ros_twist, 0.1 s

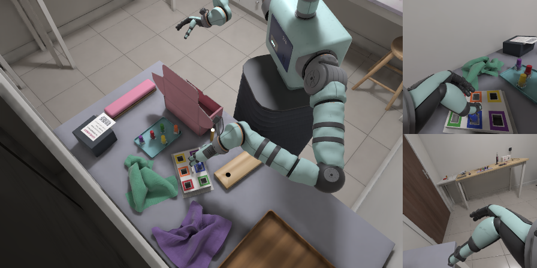R 413 -333 155, 81 24 -54, 17 -97 -18, 81, tips 13 -10 103, 18 89 104, 3 90 105. L 497 278 104, 23 -40 -89, -86 -51 1, 25, tips 12 -20 105, 18 -58 106, 3 -59 106. Base. Camera 607 702 988, -15 -49 -86, -97 25 3

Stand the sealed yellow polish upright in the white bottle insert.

right_twist: {linear: {x: 0.000, y: 0.000, z: 0.000}, angular: {x: 0.00, y: 0.00, z: 0.00}}
right_gripper: {position: 0.081}
right_thumb: {thumb_x: 0.000, thumb_y: 0.000, thumb_z: 0.000}
right_index: {index_x: 0.000, index_y: 0.000, index_z: 0.000}
right_middle: {middle_x: 0.000, middle_y: 0.000, middle_z: 0.000}
left_twist: {linear: {x: 0.111, y: -0.120, z: 0.014}, angular: {x: -0.17, y: -0.03, z: -0.74}}
left_gripper: {position: 0.026}
left_thumb: {thumb_x: 0.000, thumb_y: 0.000, thumb_z: 0.000}
left_index: {index_x: 0.000, index_y: 0.000, index_z: 0.000}
left_middle: {middle_x: 0.000, middle_y: 0.000, middle_z: 0.000}
cmd_vel: {linear: {x: 0.000, y: 0.000}, angular: {z: 0.00}}
